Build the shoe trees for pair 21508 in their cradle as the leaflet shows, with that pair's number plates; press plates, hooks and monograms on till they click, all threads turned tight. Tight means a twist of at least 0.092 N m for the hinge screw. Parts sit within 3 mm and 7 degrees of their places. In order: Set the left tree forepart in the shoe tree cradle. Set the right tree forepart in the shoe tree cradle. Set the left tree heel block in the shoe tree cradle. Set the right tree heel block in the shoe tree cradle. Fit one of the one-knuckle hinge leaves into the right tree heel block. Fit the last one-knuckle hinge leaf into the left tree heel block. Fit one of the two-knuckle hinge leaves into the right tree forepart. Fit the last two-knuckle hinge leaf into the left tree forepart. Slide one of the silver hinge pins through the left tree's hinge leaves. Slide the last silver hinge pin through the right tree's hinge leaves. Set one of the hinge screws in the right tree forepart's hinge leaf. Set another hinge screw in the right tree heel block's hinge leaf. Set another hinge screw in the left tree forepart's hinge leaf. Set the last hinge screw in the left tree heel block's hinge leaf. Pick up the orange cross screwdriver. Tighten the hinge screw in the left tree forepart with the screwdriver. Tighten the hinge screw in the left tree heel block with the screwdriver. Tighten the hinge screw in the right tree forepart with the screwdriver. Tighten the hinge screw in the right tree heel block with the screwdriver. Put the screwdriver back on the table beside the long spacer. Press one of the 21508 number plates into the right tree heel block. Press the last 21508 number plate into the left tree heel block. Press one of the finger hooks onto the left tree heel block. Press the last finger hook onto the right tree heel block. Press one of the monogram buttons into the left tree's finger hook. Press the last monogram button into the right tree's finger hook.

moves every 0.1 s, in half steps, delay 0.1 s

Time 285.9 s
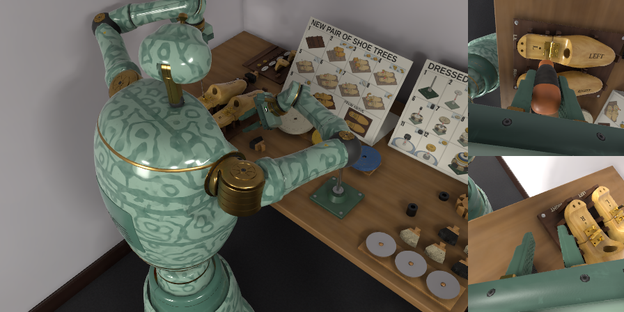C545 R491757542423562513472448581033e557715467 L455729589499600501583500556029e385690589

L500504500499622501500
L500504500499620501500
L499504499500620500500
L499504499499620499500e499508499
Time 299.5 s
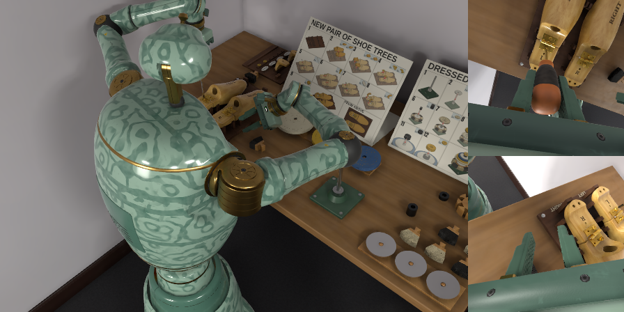C545 R491757542423562513472448581033e557715467 L455728589499600500588501453029e386692589

L500498497500386500500
L500498497501386499500
L499500499501384499500e497484494
L500500500500384500500
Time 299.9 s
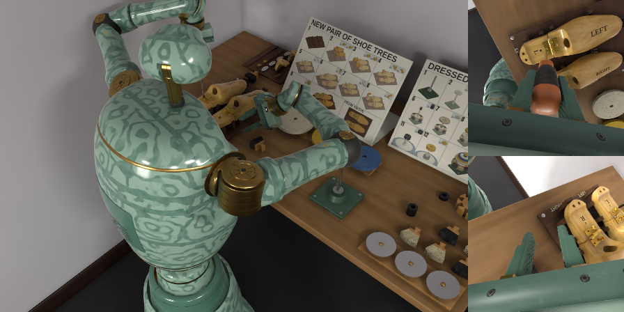C545 R491757542423562513472448581033e557715467 L455728589500600501594500535029e385690589

L500498500499384499500
L500498497499384499500
L500498497500384500500
L500498500500384500500
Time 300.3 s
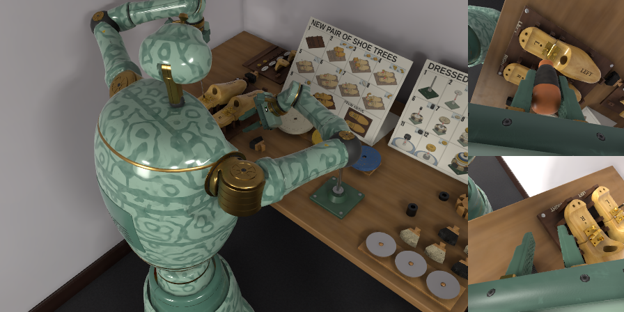C545 R491757542423562513472448581033e557715467 L455728589500600500535500594029e385688588

L500498500500384500500
L500498500500384500500
L500498500500386500500
L500498500500384497500
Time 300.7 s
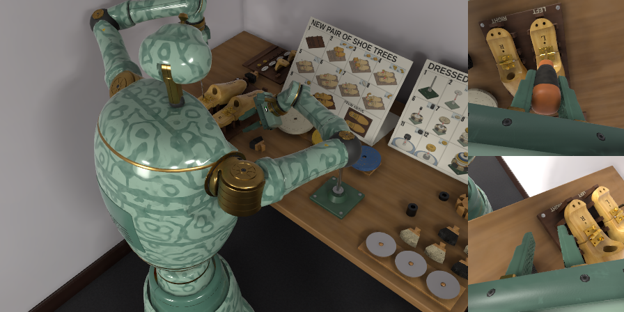C545 R491757542423562513472448581033e557715467 L455728589499600500454499589029e385686588

L500498500500384497500e495486494
L499500499500392500500
L499506499500430500500e497502500
L500512497
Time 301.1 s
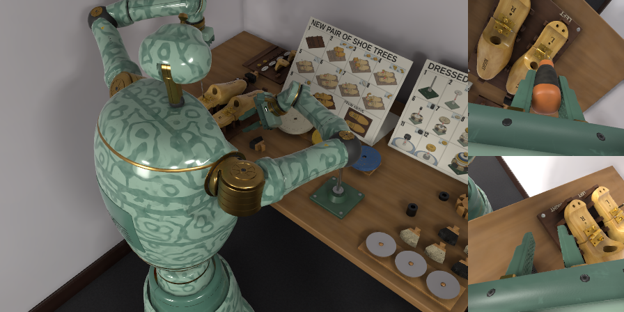C545 R491757542423562513472448581033e557715467 L455728589499600500404499529029e384683587

L500510500
L499504499500500500500
hold
hold
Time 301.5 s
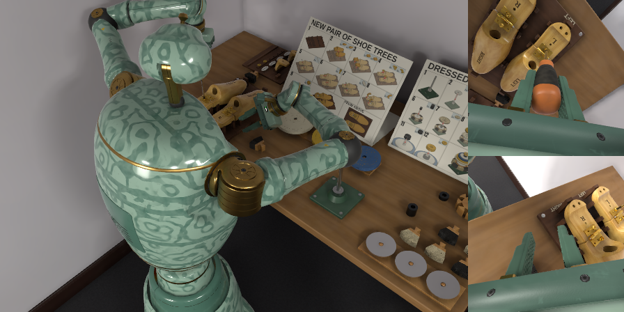C545 R491757542423562513472448581033e557715467 L455730589500600501403500524029e384685587

L500502500499550501500
L499502499499598501500
L499502499500618500500
L499502499500620500500
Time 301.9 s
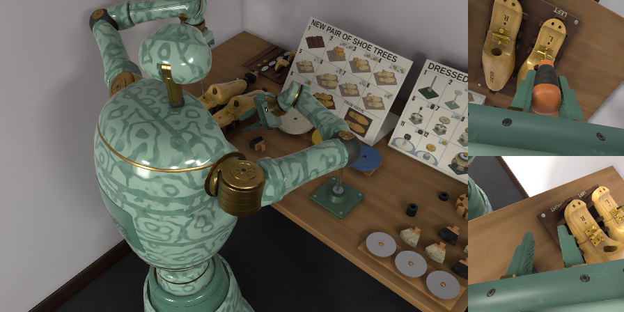C545 R491757542423562513472448581033e557715467 L455730589500600500423500564029e384686587

L499502499501622501500
L499502499501620501500
L499502499501620501500
L499502499499622501500
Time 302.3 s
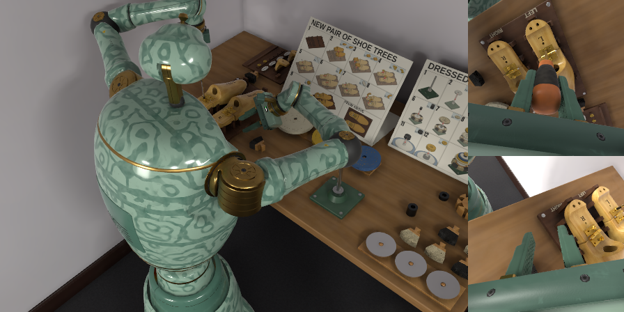C545 R491757542423562513472448581033e557715467 L455730589500600501499499600029e385688588

L499502499499622501500
L499502499499620501500e500502500
L499502499500620500500
L499502499500620500500
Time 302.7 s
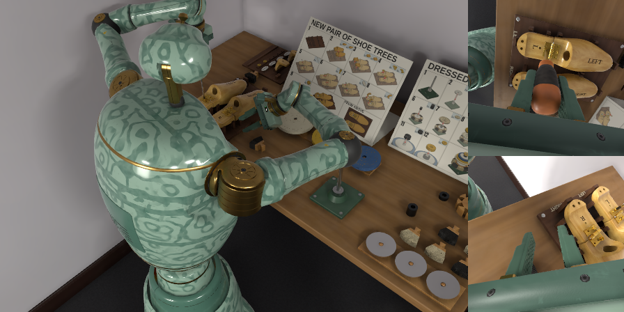C545 R491757542423562513472448581033e557715467 L455730589500600501576500564029e385690588

L499502499499618501500
L499502499499620501500
L499502499500620500500
L499502499500620500500
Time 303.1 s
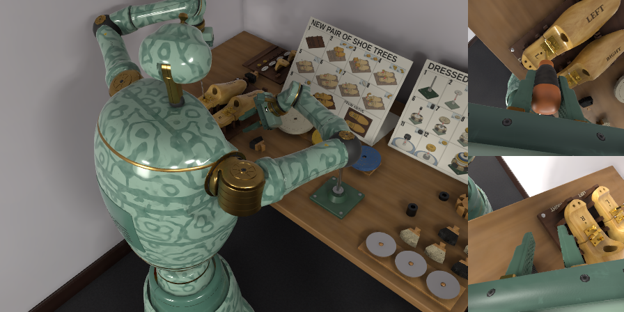C545 R491757542423562513472448581033e557715467 L455730589500600501599501483029e385692589

L500502500499620501500
L501502499499622501500
L500502497499620501500
L500502497500620500500e501506501
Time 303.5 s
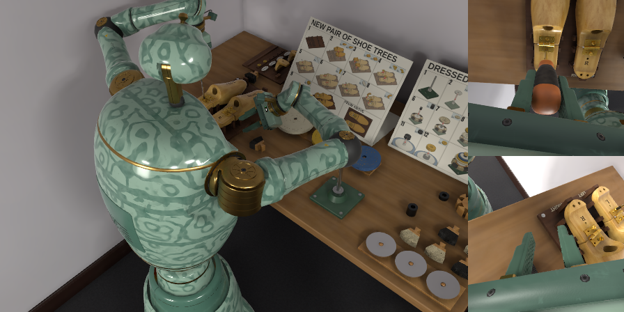C545 R491757542423562513472448581033e557715467 L455730589499600501550501414029e386694589

L499502499499620501500
L499502499499612501500
L499502499499570501500
L499502499499528501500
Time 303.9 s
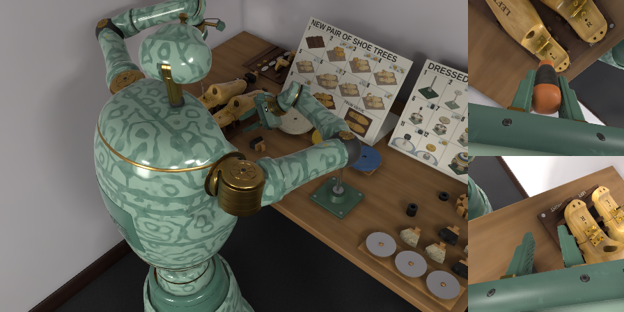C545 R491757542423562513472448581033e557715467 L455730589500600501472501404029e386696590

hold
hold
L499494499499484501500
L499486499499462501500
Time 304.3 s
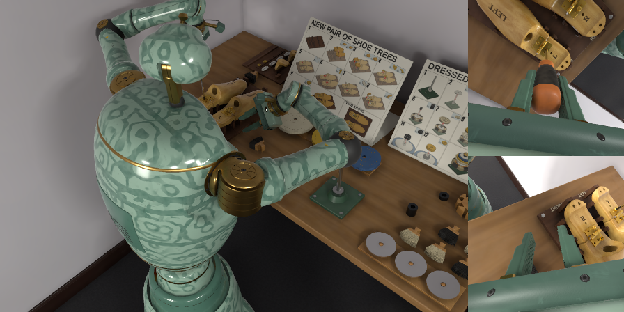C545 R491757542423562513472448581033e557715467 L455730589500600501467501405029e386696590

L499486499500430500500
L499494499501402499500
L499498499501388499500
L499498499500384500500
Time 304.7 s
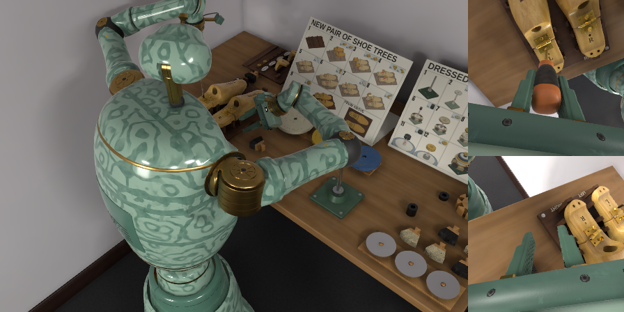C545 R491757542423562513472448581033e557715467 L455728589499600501523501403029e386694590

L499498499500384500500
L500498497500384500500e496486496
L500498497501386499500
L499498499501386499500
